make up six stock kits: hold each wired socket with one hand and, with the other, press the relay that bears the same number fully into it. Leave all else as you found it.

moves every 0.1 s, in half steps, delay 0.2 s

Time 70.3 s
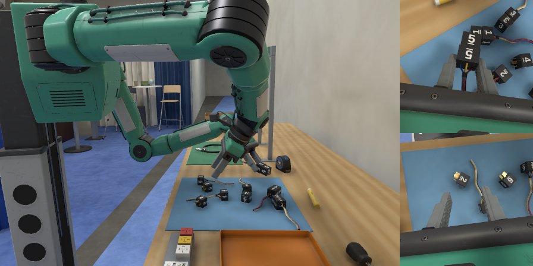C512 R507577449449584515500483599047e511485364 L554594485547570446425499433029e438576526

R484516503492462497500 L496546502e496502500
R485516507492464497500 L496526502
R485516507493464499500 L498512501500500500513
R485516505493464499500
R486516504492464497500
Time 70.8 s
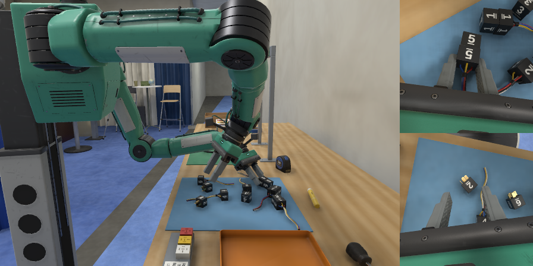C512 R503581450449585491466489594047e516486377 L555604485548569446426499433039e436577526

R487516506492464497500e512500560
R487516506492462497497 L496492500
R489514505492462497500 L496480502
R491514504493464499500 L496464500500502500503
R491514504495468498500 L494446496503506501500
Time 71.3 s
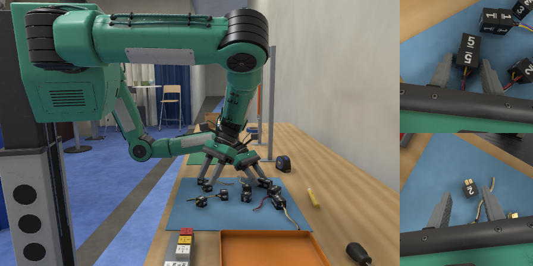C512 R500586451457585469437497577044e519487392 L554603485548570446426499433042e436577526

R491516504495474498500 L489442490503514501500
R491516504497484499500 L482454484505524502500
R493516503497492499500 L475472478508534503500
L471480474508538503500
L468484473508538503500
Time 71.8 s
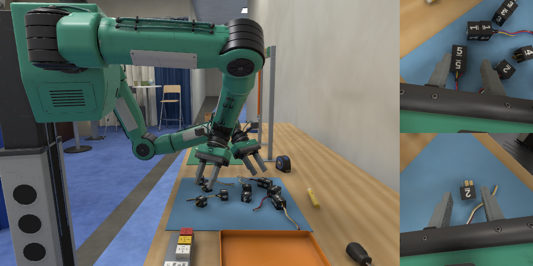C512 R498591452465584458423500564044e519490401 L551592482537572442416501446045e441575529

R498498501 L466488474508538503500
L464492473508538503500
L464498474506538504500
L469500475506536504500
L474504481505532502500e527486512
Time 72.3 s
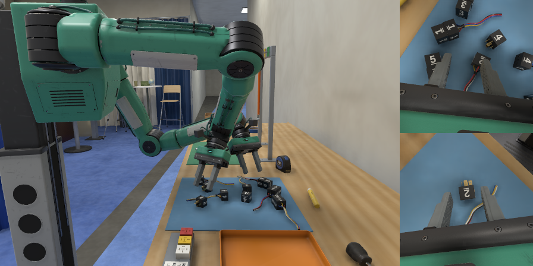C512 R498591452466584458423500563044e519490402 L542589475515577438402501478045e447572532

L477508484505526502500
L482514490503518501500
L490512492
L494506496500502500500
hold
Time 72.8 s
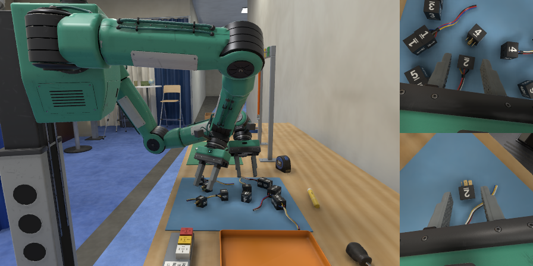C512 R498591452466584458423500563044e519490402 L538592472501580439400500498045e451570533

L498498501
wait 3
R497498499 L499498498
R497500497
hold
R499498498
hold
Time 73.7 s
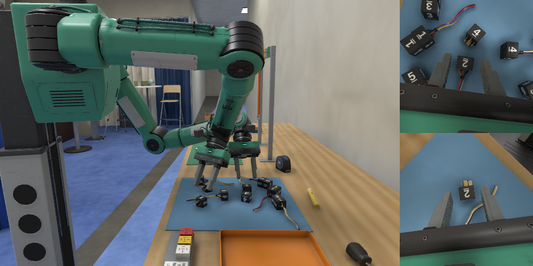C512 R498591452466584458423500563044e519490401 L538593471501580439400500498045e451570533

R498498501
R498508501 L497508499
R496522502 L496522500500502500500
R496536500e495548494 L496538500
R496546500e493554494 L496548502
